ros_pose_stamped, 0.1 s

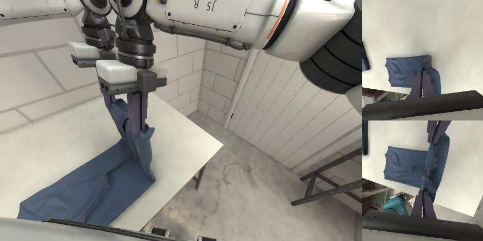R 345 157 254, -21 15 -97, 80 -54 -26, 4. L 445 297 253, -21 16 -96, 80 -54 -26, 4. Base. Head 8 46. Camera 150 11 504, 69 10 -72, 14 -99 0
right_pose: {position: {x: 0.3454, y: 0.1566, z: 0.2537}, orientation: {x: -0.876, y: -0.464, z: 0.056, w: 0.118}}
right_gripper: {position: 0.0044}
left_pose: {position: {x: 0.4452, y: 0.2972, z: 0.2533}, orientation: {x: -0.876, y: -0.463, z: 0.058, w: 0.120}}
left_gripper: {position: 0.0041}
base: {forward: 0.0000, left: 0.0000, turn_left: 0.000}
head: {pan: 0.141, tilt: 0.799}

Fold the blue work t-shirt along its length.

right_pose: {position: {x: 0.3496, y: 0.1464, z: 0.2537}, orientation: {x: -0.882, y: -0.454, z: 0.055, w: 0.119}}
right_gripper: {position: 0.0000}
left_pose: {position: {x: 0.4541, y: 0.2840, z: 0.2534}, orientation: {x: -0.882, y: -0.452, z: 0.056, w: 0.120}}
left_gripper: {position: 0.0052}
base: {forward: 0.0000, left: 0.0000, turn_left: 0.031}
head: {pan: 0.142, tilt: 0.799}
